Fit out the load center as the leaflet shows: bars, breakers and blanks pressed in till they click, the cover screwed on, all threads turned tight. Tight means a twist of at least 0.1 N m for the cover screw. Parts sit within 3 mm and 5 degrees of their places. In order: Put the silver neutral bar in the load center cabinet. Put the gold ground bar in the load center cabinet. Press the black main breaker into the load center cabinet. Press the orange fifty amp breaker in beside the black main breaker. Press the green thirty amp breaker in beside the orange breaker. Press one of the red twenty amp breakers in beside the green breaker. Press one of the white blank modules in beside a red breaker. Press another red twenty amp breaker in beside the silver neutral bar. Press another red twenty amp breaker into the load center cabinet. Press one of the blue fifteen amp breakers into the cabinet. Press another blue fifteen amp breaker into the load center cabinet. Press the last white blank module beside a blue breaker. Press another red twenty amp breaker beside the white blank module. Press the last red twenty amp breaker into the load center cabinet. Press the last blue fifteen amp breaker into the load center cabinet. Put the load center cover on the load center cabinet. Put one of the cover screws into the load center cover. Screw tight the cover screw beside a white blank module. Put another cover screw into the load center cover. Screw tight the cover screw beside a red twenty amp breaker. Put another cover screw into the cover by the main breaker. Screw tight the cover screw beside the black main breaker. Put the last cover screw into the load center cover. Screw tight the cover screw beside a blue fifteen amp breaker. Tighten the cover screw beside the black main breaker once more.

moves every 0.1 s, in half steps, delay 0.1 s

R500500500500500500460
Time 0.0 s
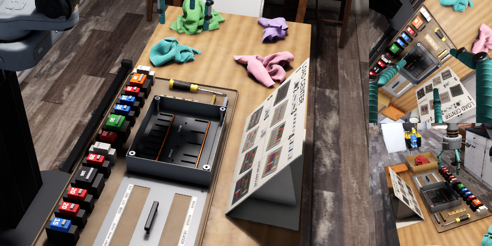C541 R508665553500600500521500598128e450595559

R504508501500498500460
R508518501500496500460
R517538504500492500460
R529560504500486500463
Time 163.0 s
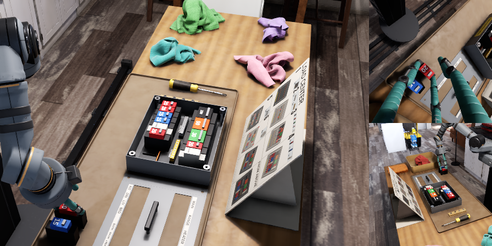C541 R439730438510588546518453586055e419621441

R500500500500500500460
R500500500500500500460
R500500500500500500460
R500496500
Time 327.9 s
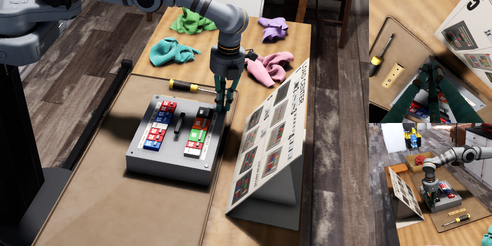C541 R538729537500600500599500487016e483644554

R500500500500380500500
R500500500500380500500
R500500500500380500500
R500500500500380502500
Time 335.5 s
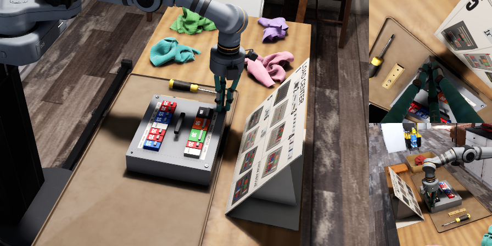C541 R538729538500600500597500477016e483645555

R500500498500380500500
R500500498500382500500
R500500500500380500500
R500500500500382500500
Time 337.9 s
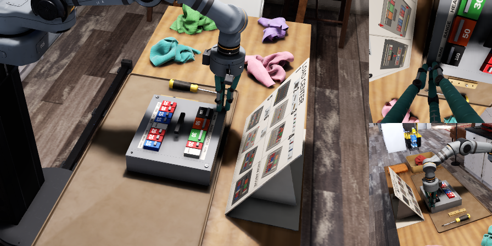C541 R538729538500600500427500432016e483637546

R502500500
hold
hold
hold
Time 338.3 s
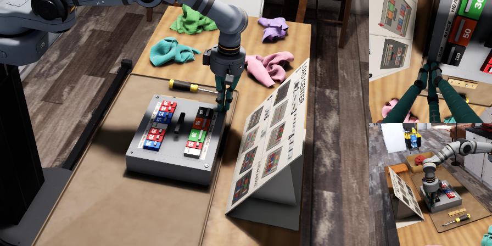C541 R538729538500600500427500432010e483637546

R502500500500502500497
R502500500500510500497
R502500498500550498497
R502500498500594498497
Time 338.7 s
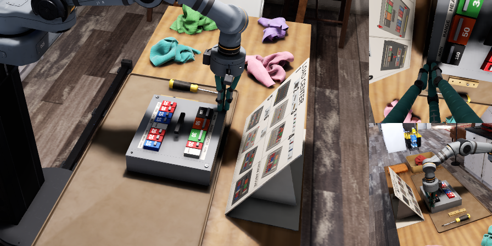C541 R538729538500600500422500438010e483638546

R502500498500614500500
R502500498500620500500e502500516
R502500498500620500500
R502500498500622500500
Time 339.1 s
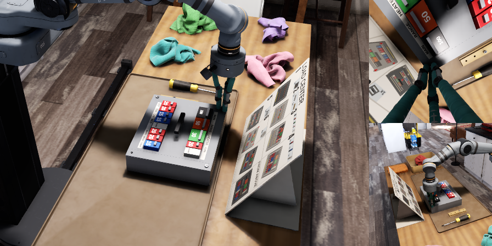C541 R538729538500600500401500517010e484637548

R502500498500620498500
R500500498500620498500
R500500498500620500500
R500500498500620500500
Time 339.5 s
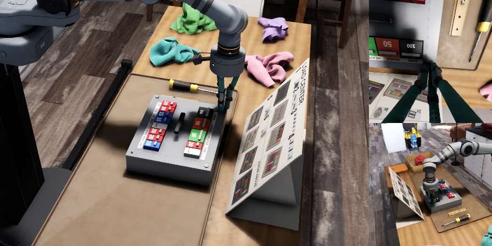C541 R538729538500600500463500593010e484638550

R500500498500620500500
R500500498500618498500
R500500498500618498500
R500500498500620500500
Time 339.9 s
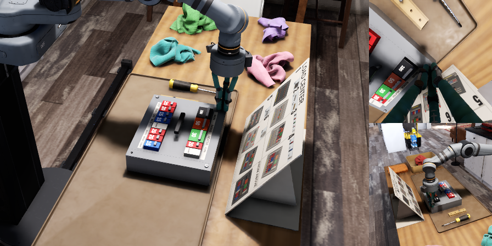C541 R538729538500600500539500592010e484639552

R500500498500620500500e499520510
R500500498500620500500
R500500498500620498500
R500500498500618498500
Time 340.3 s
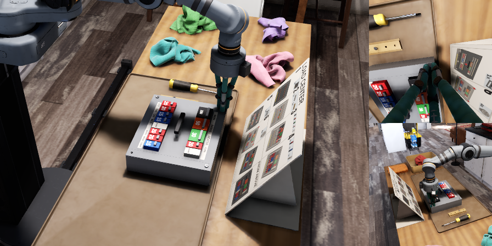C541 R538729538500600500599500516009e483643554

R500500498500618500500
R500500498500620500500e501526506
R500500498500620500500
R500500498498618500500
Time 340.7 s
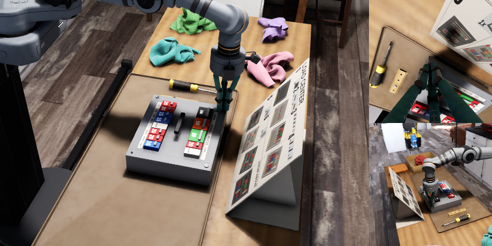C541 R539729538500600500581500442010e483646555

R500500498500620500500
R500500498500620500500
R500500498500618500500
R500500498498610500500
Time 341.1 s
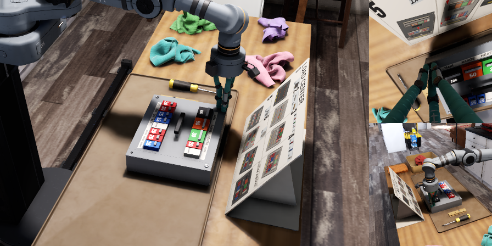C541 R539729538500600500505500400010e483651556

R500500498498570500500e501522504
hold
hold
hold
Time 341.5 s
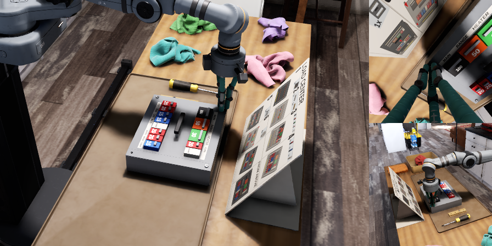C541 R539729538500600500463500407010e483655556

R500500498500450500506
R500500498500400500500
R500500498500380500500
R500500500500376500500
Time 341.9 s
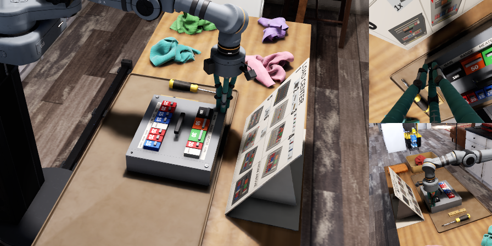C541 R538729537500600500520500402016e483651556

R500500500500378500500
R500500502500380500500
R502500500500382500500e501486496
R502500502500380500500
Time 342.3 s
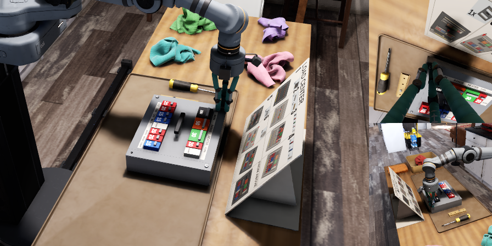C541 R538729537500600500590500455016e483646555

R502500500500380500500
R500500502500382500500
R498500500500380500500
R498500500500380500500
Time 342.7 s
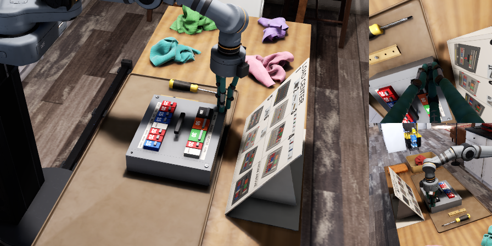C541 R539729538500600500591500542016e483642554

R500500498500380502500
R500500500500382502500
R500500500500380500500
R500500500500380500500
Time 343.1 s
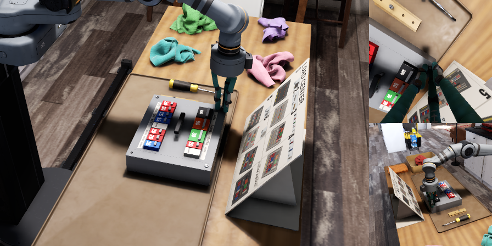C541 R538729537500600499523501597016e484638552

R500500500500382500500
R502500500500382500500
R500500500500380502500
R500500500500380502500
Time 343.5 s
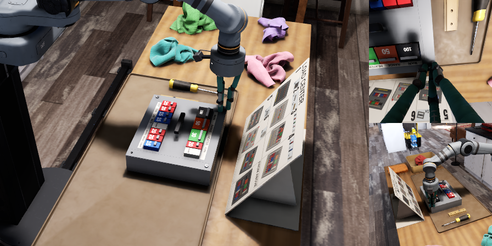C541 R539729537500600499448501586016e484637550

R500500500500380500500
R500500500500380500500
R500500500500382502500
R500502500500380502500
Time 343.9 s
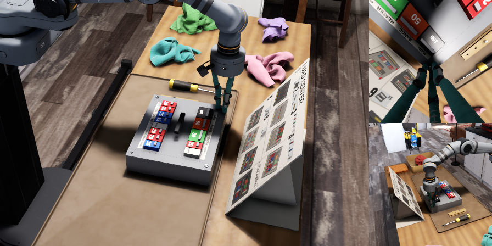C541 R538729537500600500401500513016e483636548

R500502500500380500500
R500500500500388500500
R500500498500430500500
R500502500500474500500
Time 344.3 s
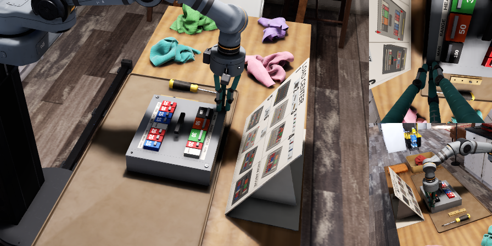C541 R538729537500600500423500436016e483637546

hold
hold
R500500500500502500492
hold
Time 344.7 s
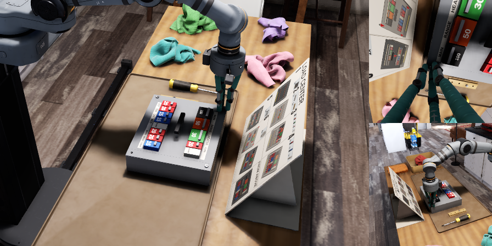C541 R538729537500600500426500432016e483637546

R500500500500500500500
R502500500
hold
hold
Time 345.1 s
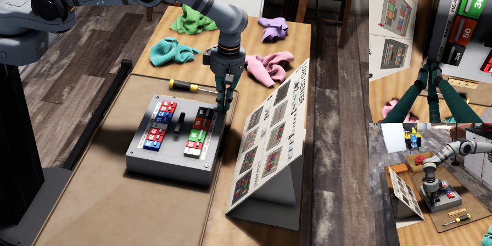C541 R538729538500600500426500432010e483637546

R502500500500508500497
R502500500500550500497
R500500498500594500497
R500500498500614498497
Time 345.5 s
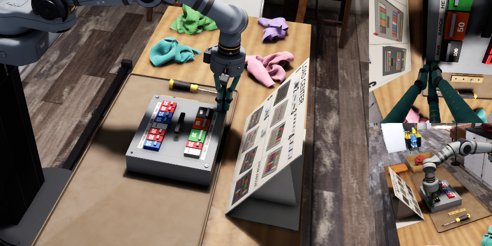C541 R538729538500600500407500462010e483637546

R500500498500620498497e504492514
R500500500500622500500
R500500500500620500500
R500500500500618500500
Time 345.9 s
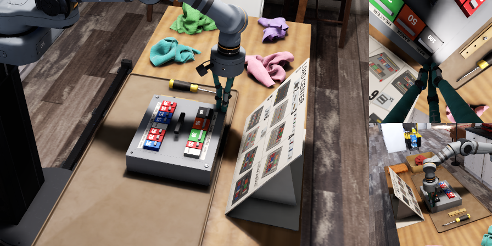C541 R538729538500600500408500540010e484637549

R500500498500618500500
R500500498500620500500
R500500498500620498500
R500500500500620498500
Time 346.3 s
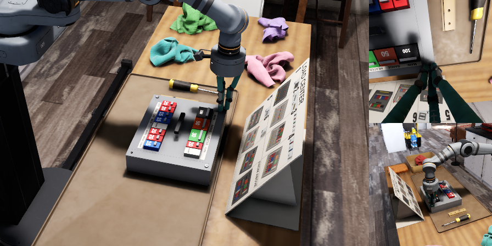C541 R538729538500600500473500596010e484638550

R500500500500620500500
R500500498500620500500e499516510
R500500498500620498500
R500500498500618498500
